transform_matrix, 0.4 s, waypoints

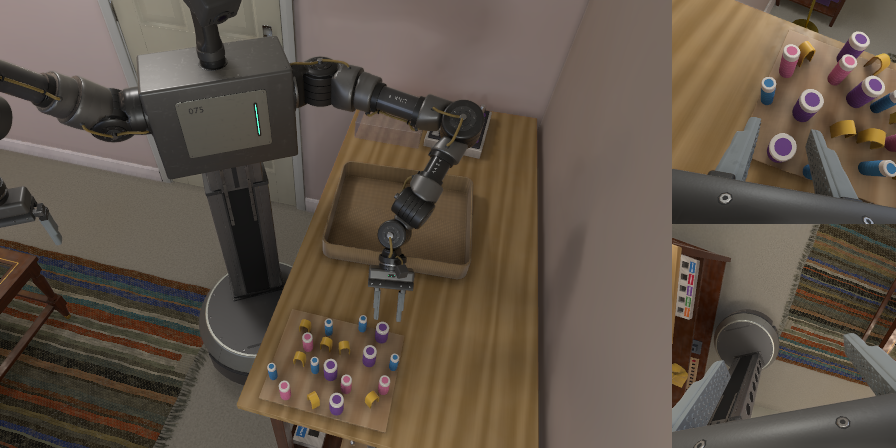R 432 -423 472, 0 0 -100, 0 -100 0, 110. L 588 287 124, 61 -26 -75, -39 -92 0, 45. Base. Camera 1154 -25 1194, -63 19 -75, 29 96 1
right matrix: 1.000 0.002 0.000 0.432 0.002 -1.000 -0.003 -0.423 0.000 0.003 -1.000 0.472; gripper: 0.110
left matrix: 0.688 -0.389 0.613 0.588 -0.293 -0.921 -0.257 0.287 0.664 -0.003 -0.748 0.124; gripper: 0.045
base: 0.000 0.000 0.000

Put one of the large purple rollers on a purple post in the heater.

right matrix: 1.000 0.002 0.000 0.432 0.002 -1.000 -0.003 -0.424 0.000 0.003 -1.000 0.472
left matrix: 0.592 -0.607 0.530 0.585 -0.448 -0.794 -0.410 0.284 0.670 0.005 -0.742 0.106
